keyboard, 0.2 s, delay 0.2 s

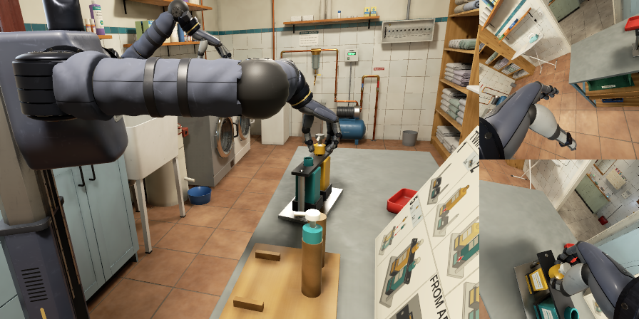R 199 271 868, -1 100 0, 98 1 18, 25, tips 14 27 124, 21 67 125, 4 67 125, -13 63 122, -28 65 109. L -101 79 1292, 0 100 0, -98 0 -21, 96, tips 15 12 123, 21 -106 124, 4 -106 125, -13 -107 122, -28 -104 102. Base. Camera 425, -2 32 95, 100 5 0

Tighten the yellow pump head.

R> s1 e24 x15
